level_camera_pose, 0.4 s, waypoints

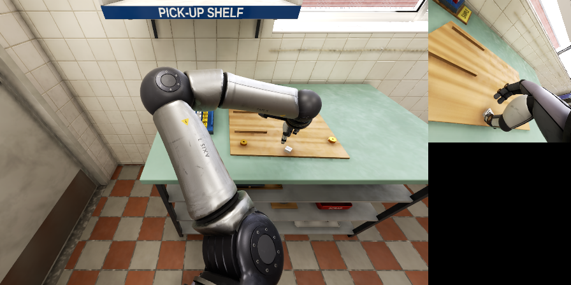R 240 382 414, -1 100 -1, 53 1 85, 31, tips 13 17 104, 20 62 106, 6 61 106, -9 34 55. Base. Head -67 45. Camera 459, 0 70 71, 100 0 0
R560596353499600499553501585031t500500500i500500500m500500500r500500500 B500500500 E500500

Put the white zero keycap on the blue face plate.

R567600353500600500566500575032t500499500
